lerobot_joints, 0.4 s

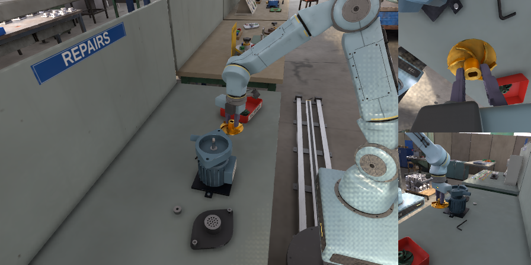R joints 41 25 38 110 -34 59 -75, 501 -90 134, 1 1 -100, 90 -43 0, 25. Torso joints 413. Camera 388 629 648, 26 -75 -61, -96 -29 -6
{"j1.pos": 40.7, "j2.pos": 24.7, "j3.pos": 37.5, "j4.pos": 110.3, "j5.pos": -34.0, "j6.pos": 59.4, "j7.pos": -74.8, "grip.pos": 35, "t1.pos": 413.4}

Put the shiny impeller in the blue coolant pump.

{"j1.pos": 33.4, "j2.pos": 18.6, "j3.pos": 33.7, "j4.pos": 101.8, "j5.pos": -31.2, "j6.pos": 74.0, "j7.pos": -54.7, "grip.pos": 16, "t1.pos": 413.4}
